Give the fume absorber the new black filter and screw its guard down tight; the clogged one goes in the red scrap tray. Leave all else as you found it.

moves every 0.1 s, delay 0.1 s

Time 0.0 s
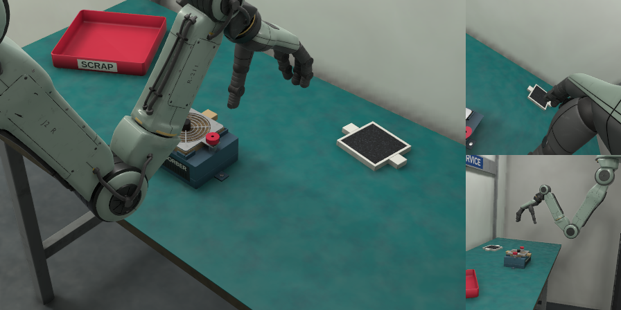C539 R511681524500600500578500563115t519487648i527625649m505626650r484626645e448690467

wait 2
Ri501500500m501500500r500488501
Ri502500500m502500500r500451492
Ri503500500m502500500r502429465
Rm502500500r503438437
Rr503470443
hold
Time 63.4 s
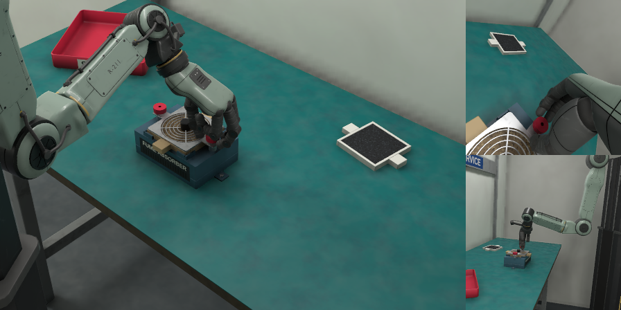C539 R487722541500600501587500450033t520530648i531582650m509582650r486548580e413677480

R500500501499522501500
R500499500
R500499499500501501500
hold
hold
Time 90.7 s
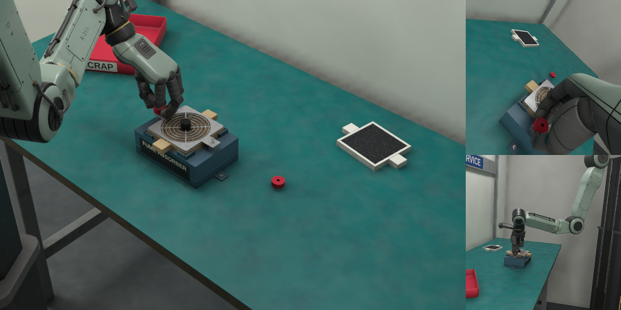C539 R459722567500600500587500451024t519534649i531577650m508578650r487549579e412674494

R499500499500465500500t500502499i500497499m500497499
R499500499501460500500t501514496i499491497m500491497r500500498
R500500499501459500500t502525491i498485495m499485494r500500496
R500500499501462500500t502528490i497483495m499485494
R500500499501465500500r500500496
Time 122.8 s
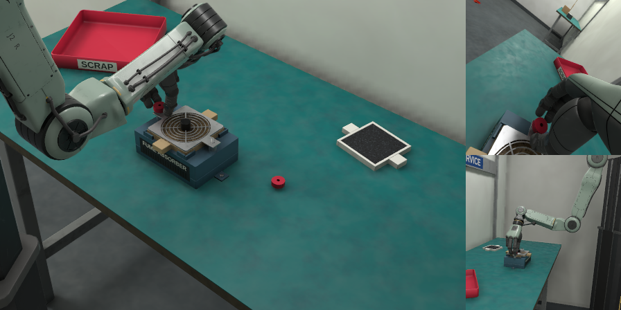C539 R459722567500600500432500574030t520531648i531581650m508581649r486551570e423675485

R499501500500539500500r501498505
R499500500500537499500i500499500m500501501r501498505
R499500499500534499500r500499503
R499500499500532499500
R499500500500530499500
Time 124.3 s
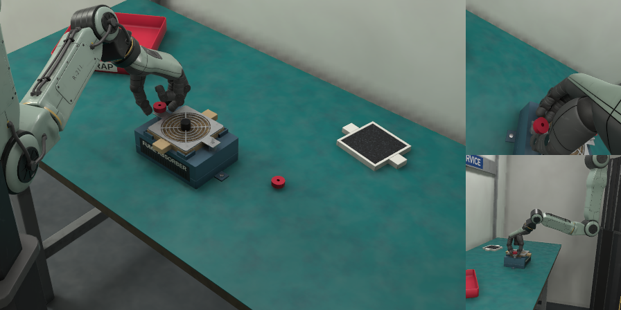C539 R458722567500600501591500541032t519531649i531582650m508582650r487549580e407678469

R500500501499539500500
R500501501499540500500
R500500501499541501500
R500500501499539501500
R500500501499524501500
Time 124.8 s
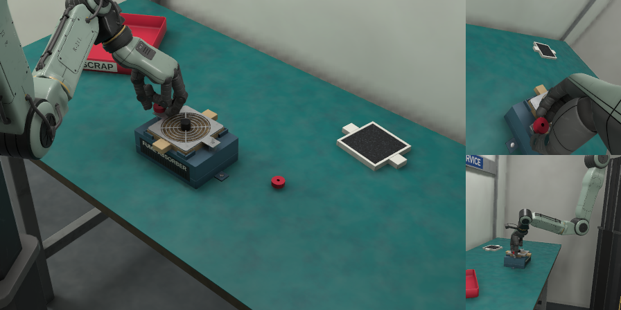C539 R458722567500600501595500469032t519531649i531582650m508582650r487549580e411676489

R500500500499509501500
hold
hold
hold
R500500501
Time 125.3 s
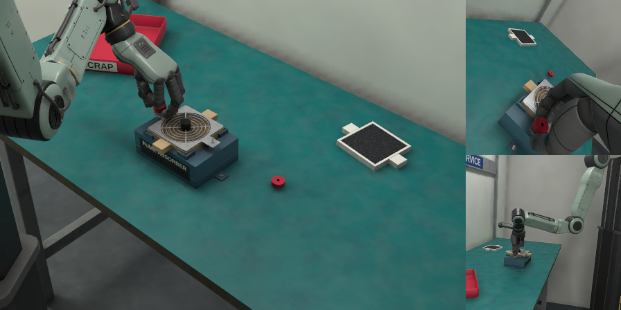C539 R458722567500600500586500448032t519531649i531582650m508582650r487549580e412674496

R500500501500499500500t500503500i500496500m500496500
R500500500500498500500t500505500i500495500m500494500
R500500499500495500500i500495500
R500500500500490500500t500504500i500495500m500495500
R499500500500481500500t500504500m500500499
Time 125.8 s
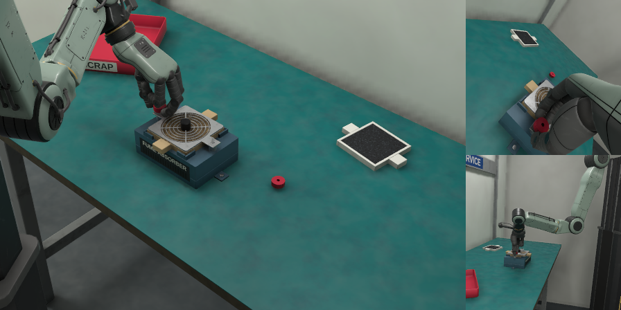C539 R459722567500600500588500452023t519535649i531577650m508578650r487549580e412674495

R499500500501469500500t501512497i499494498m500493497r500500499
R500500499501461500500t502524491i498488496m499487494r500500496
R500500499501459500500t503528489i498486495m499484493
R500499500501461499500t502525490i498487495m499486494r500500496
R500499500501464499500t502525491i498486495r500500497
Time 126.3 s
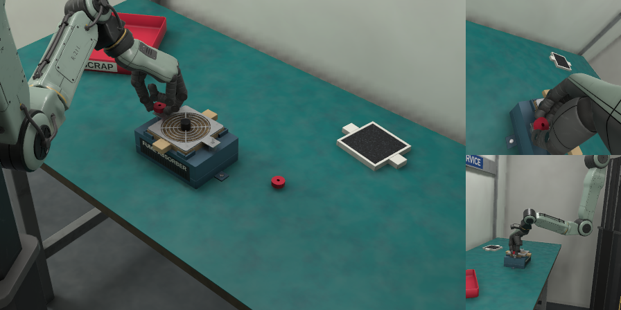C539 R458722567499600499600501509017t520539648i531575650m508575649r487549576e409677478

R501499500501467500500i498487496r500500497
R501499500501469500500t501524492m500487495r500500497
R500499500501471500500t501524492r500501497
R500499500500472500500t501523492i498489496m500489496r500501497
R501499500500472500500t501521493i498490497r500501497
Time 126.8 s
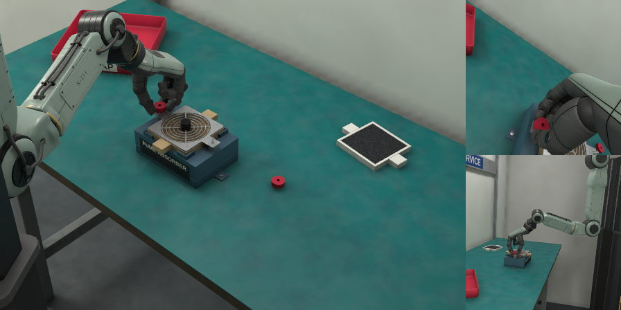C539 R458722567500600500576501565017t520538648i531574650m508575650r487549572e405678466

R501499500501473500500t501519494i499491497m500490496r500501497
R500499500501473500500t500519494
R500499500500472500500t500518495i499492498m500492497r500502498
R501500500500471500500t500517495
R501500500500471500500t500516495i498493498
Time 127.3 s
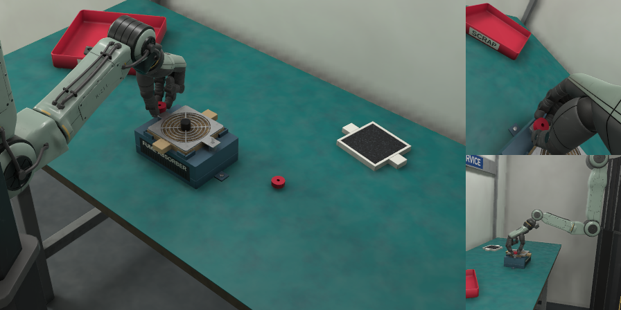C539 R459722567500600500532500595018t520537648i531574650m508575650r487551568e405678467

R500500500500470500500t500515496m500493498
R500500501500468501500t500514496i499494498
R501500500499464501500
R501499500499461500500t500514496i499495498m500494497
R501499501499459500500t500513496
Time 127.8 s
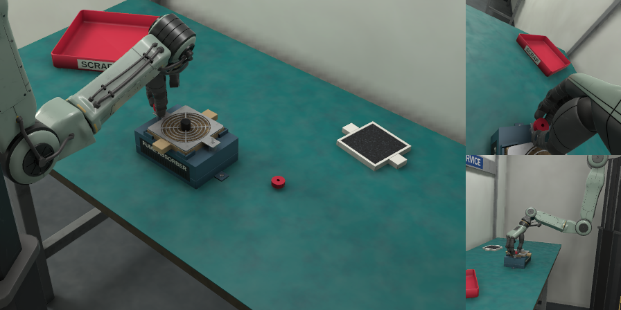C539 R459722567500600500473500596018t520537649i531574650m508575650r487552567e414677477

R501498501499459501500
R501498501499471501500t500514496
R500499501499488501500t500518495i499492498m500492497
Rt500520494i499491497m500490496
hold
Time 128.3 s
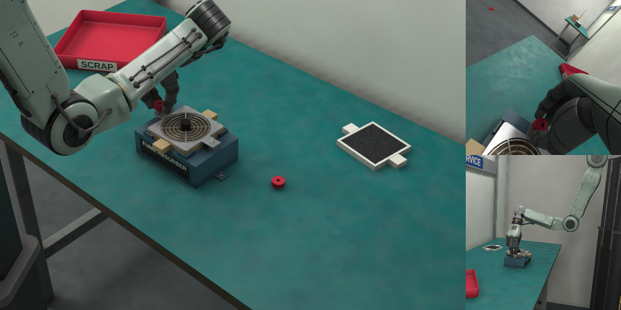C539 R459721567499600500425499566018t520537648i531574650m508575650r487552567e427674489

R500500500t500519494m499491496
R500498500t501518495i498493498
R500495500t501517495m499491497
R499492501m500492497
R498489501500502500500t501513496i499494498m500493497
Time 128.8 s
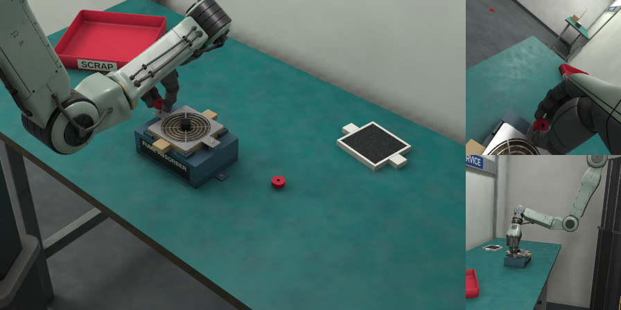C539 R459720567499600500425499566018t519537648i531574649m508575650r487552567e427674489

R495490506500509500500t501512497i499495499
R489494512500517500500m500494498
R485501516500523500500
R484506518500526500500t500514496i499494498m500493497
R484511519500527500500t501515496i499493498m500492497
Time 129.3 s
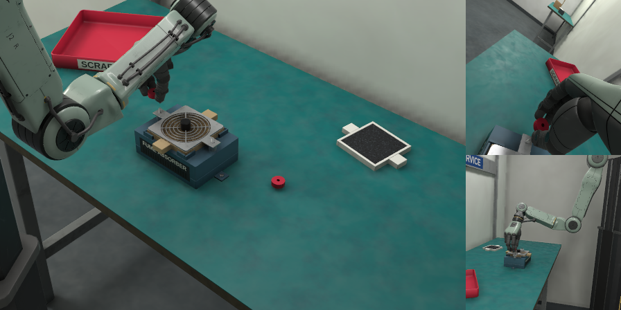C539 R455716572499600500442500582019t519537648i530575650m508575650r487552567e422675486

R484514519500527499500t501516495i499492497m500491496
R483517519501527499500m500492497
R483518519501527500500t501515496i499493498
R484520518501527500500t501516495m499491497
R485521517501526499500t501517495
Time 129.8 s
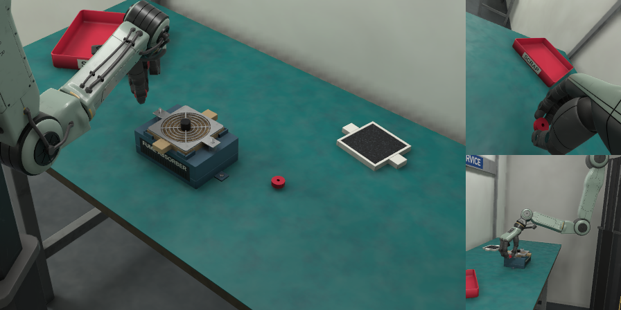C539 R446724582499600499490501599018t519537648i531574650m508575650r487552567e413677479

R485522517501524499500
R487522516501521499500
R489522512500517500500t501515495
R492519509500513500500
R495515506501509499500
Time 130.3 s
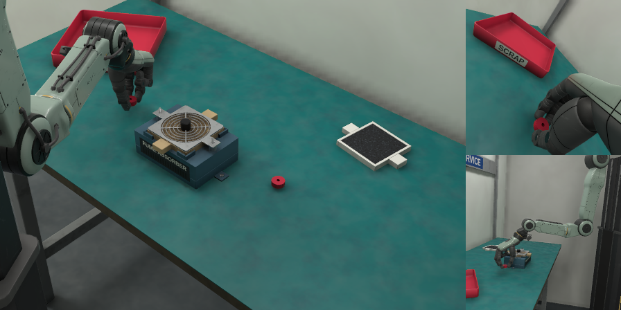C539 R439736591499600499532501595018t519538648i531574650m508575650r487552567e410677479

R497511503501505499500
R498509501500502500500t501513497m500492497
R500507500t500511497i499494498m500493497
R500506500
hold
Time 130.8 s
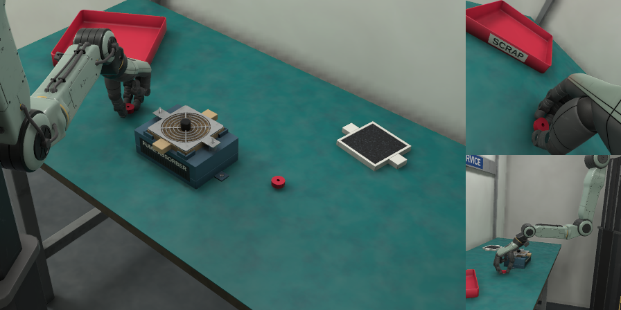C539 R437742593500600500540500591018t519537648i531574650m508575650r487552567e409677480

Rt501512497
Rt501514496
hold
hold
hold
R500500499
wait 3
Rt501507498i499497499m500496498
Rt499500500i500499500m500499500
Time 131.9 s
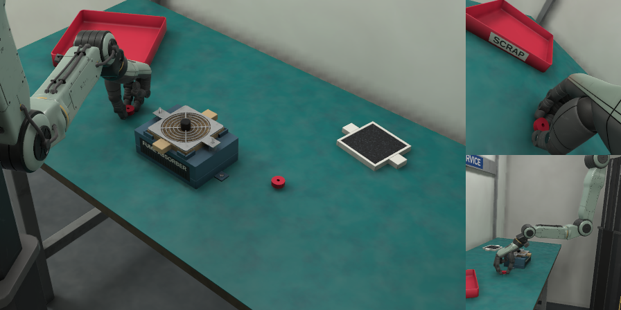C539 R437742592500600500540500592018t519537648i531574650m508575650r487552567e409677480

R500500500500499500500t500499500i500501500m500501500
hold
Rt500499500i500501500m500502500
Ri500502500
Rt500495500i500506500m500506500r500500501
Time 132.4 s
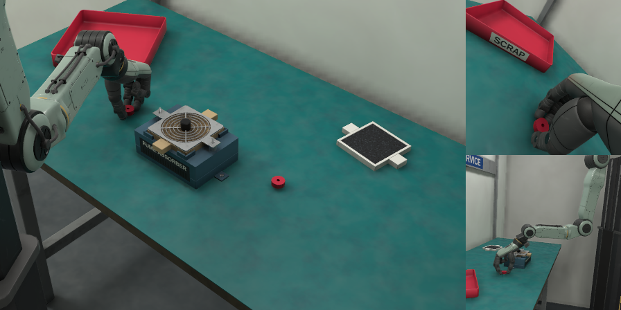C539 R437742592500600500539500592022t519535648i531575650m508576650r487552567e409677480

Rt500490500i500510500m500511500r500498505
R500497500500501500500t500489500i500508500r500498506
R500493499t501493500m500505500r500499506
R500489499t501500500m501500500r500499507
R501486499t500502500m500498500r500499506
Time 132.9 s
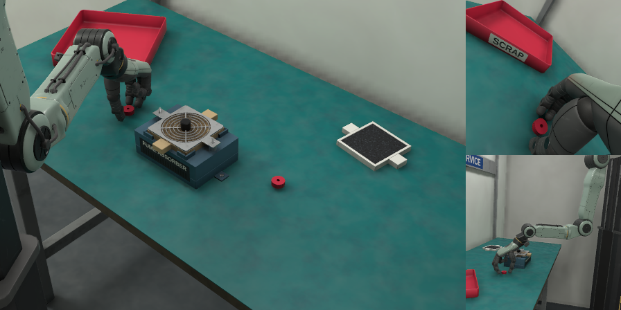C539 R437741592500600500540500592042t519525648i531585650m508587650r487550573e409677479

R503484498
R505485496m500499500r500499502
R504491497
R501497499
hold
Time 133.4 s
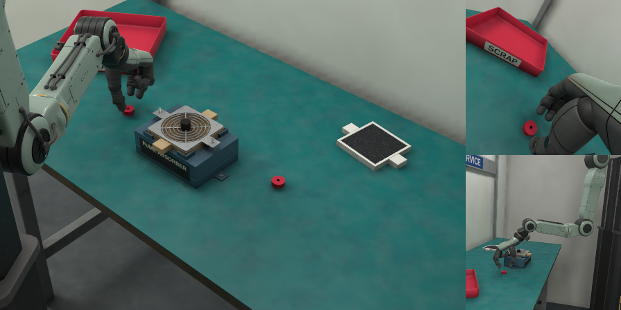C539 R439734591500600500540500592040t519526648i531585650m508585650r487548579e409677478

hold
Rt500499501i499502501m500499499
Rt500491502i498512503m499489493
Rt500477502i495523502m498477475
Rt501470500i493530499m499469454
Rt501471497i494528496m501478454
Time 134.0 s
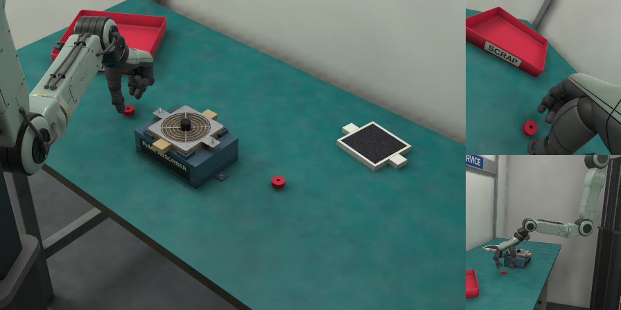C539 R439734591500600500540500592048t519518650i529597653m507573641r487548579e409677478

Rt500480497i493518496m501491470
Rm501498488
Rm500500494
Rm500500494
hold
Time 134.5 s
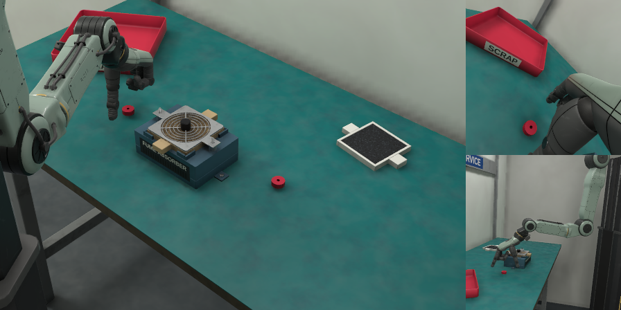C539 R439734591500600500540500592082t519487647i520626648m508552594r487548579e409677478

R500499500
Re500505500
Re500510500
Re500513500
Re500513501
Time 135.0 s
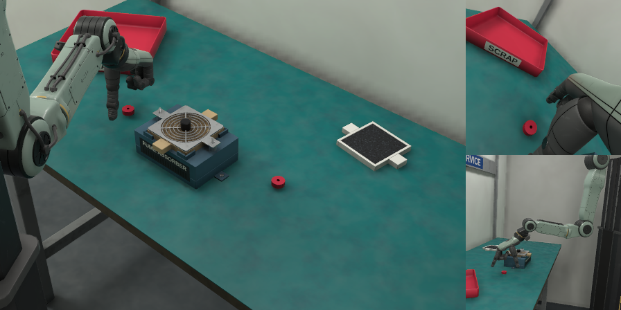C539 R439734591500600500540500592083t519487647i519626648m508552589r487548579e409680478

Re500515501
R500499500e501517502
Re501519503
Re501520503
Re501520504
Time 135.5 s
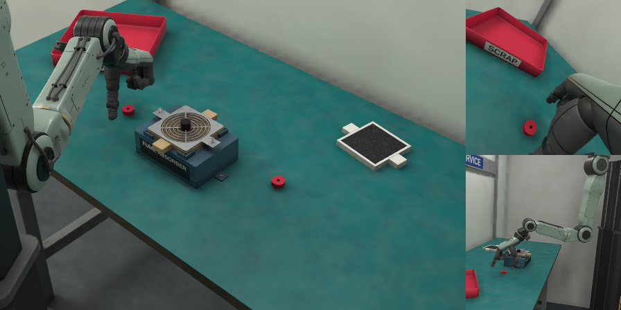C539 R439734591500600500540500592083t519487647i519626648m508552589r487548579e409688479

Re501520505
Re501520505
Re501520505
Re502520506
Re502520507
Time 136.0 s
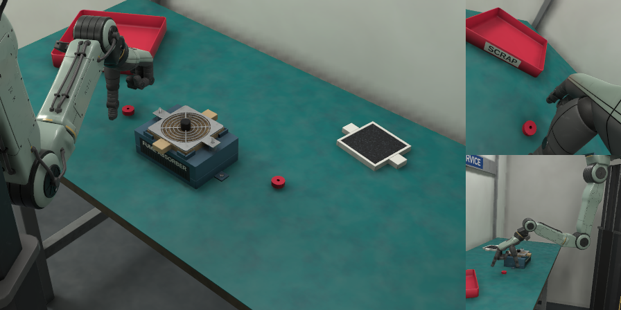C539 R439733591500600500540500592083t519487647i519626648m508552589r487548579e410699481

Re502518507
R500500500e502515506
R500501500e501513505
Re501511504
hold
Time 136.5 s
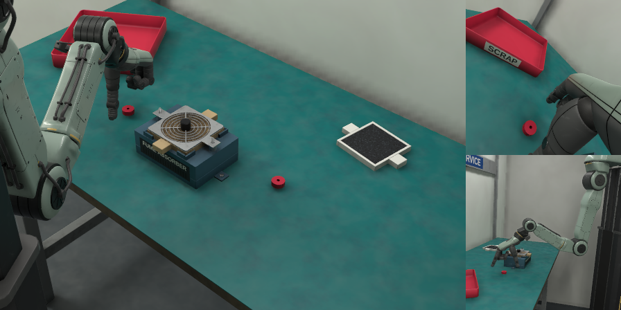C539 R439734591500600500540500592083t519487647i519626648m508552589r487548579e411709484

Re501505502
hold
hold
hold
hold
